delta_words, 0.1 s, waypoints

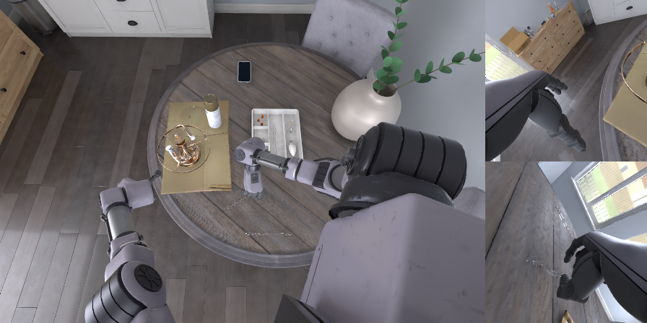R 32 941 237, -30 94 -17, 34 -7 -94, 13, tips 15 27 108, 23 65 109, 5 44 74, -11 40 66, -27 38 59. L -384 812 206, 0 100 0, 91 0 -41, 96, tips 15 12 123, 26 -105 124, 5 -106 125, -16 -106 122, -40 -102 103. Base. Camera 983, 0 93 37, 100 0 0

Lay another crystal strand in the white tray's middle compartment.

R right 4 down 33 near 2 tipaway 0 open 1t500499500i500499500m500500499r500500500l500500500 L right 0 B500500500
